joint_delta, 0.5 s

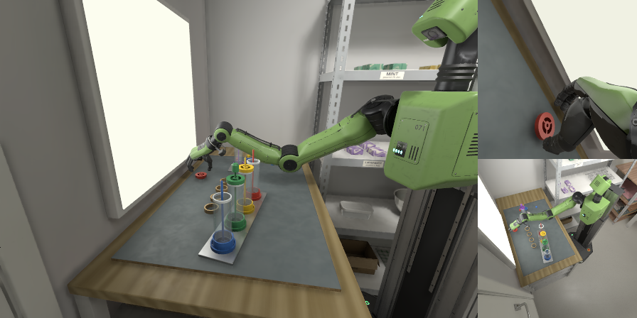R joints 47 25 68 -76 -14, 675 -454 60, -3 -43 -90, 99 -13 2, 61, tips 15 9 124, 24 85 125, 6 85 125, -10 40 66. Torso joints 599. Base. Camera 651 467 412, -15 -94 -32, -99 16 0

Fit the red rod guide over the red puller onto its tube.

R551506391505611501t500499501r500500500 B500500500
